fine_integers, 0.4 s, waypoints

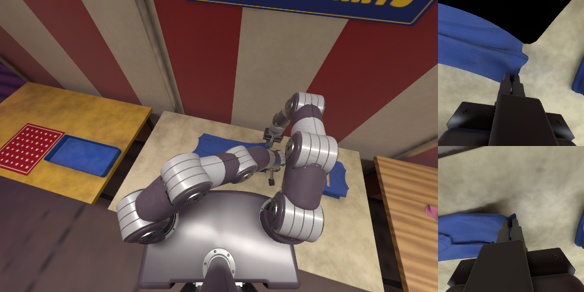R 492 -292 92, 1 0 -100, -27 -96 0, 8. L 344 -251 95, 23 -5 -97, -26 -97 -1, 7. Base. Head 0 60. Camera 10 -3 914, 50 0 -87, 0 -100 0
49179,-29164,9240,-31124,4260,-160,779,34412,-25053,9460,30704,-4086,3751,725,0,0,0,14,10493

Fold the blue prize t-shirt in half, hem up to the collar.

48611,-31099,13386,-31138,4244,-99,695,33880,-26978,13649,30724,-4083,3727,702,-1,0,0,24,10493
